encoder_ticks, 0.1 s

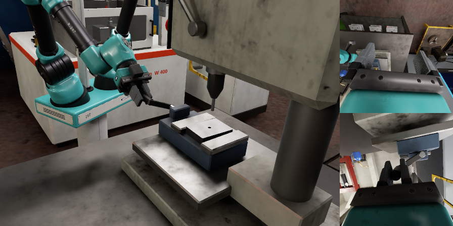R joints 14 17 121 -140 27 132, 649 -401 181, 76 -31 -58, 39 92 1, 20. L joints -44 29 76 -14 89 15, 529 -38 382, 0 0 -100, 50 86 0, 94. Camera 1120 -1047 520, -46 78 -43, 85 52 5
2204,2243,3428,460,2357,3546,20,1552,2381,2910,1886,3061,2223,94

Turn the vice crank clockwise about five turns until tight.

2239,2297,3442,339,2399,3649,1,1552,2383,2907,1886,3062,2223,94
